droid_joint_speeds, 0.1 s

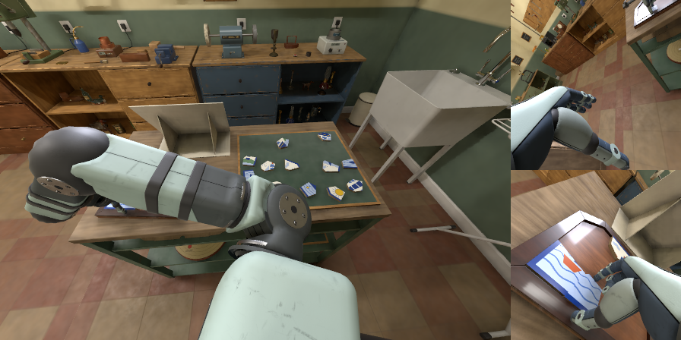R joints 122 -9 7 78 41 -35 65, 575 -241 30, 0 10 -100, 16 -98 -9, 35, tips 12 6 104, 12 72 105, 5 37 62, -8 34 55. L joints 169 71 47 99 80 -29 -88, 424 377 274, 1 0 -100, -87 50 -1, 81, tips 13 10 103, 18 -89 104, 3 -90 105, -11 -90 102. Torso joints 678. Base. Head -75 50. Camera 72 -73 567, 17 -62 -77, -96 -26 0

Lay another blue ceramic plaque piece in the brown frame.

[0.14, 0.01, 0.00, 0.04, 0.01, -0.07, -0.06, 0.56, 0.000, 0.000, 0.000, 0.000, 0.000, 0.000, 0.000, 0.000, 0.000, 0.000, 0.002, 0.015, 0.01, 0.01, 0.00, 0.01, 0.01, 0.00, 0.00, 0.00, 0.000, 0.000, 0.000, 0.000, 0.000, 0.000, 0.000, 0.000, 0.000, 0.000, 0.000, 0.000, 0.001, 0.000, 0.000, 0.00, 0.00, 0.00]
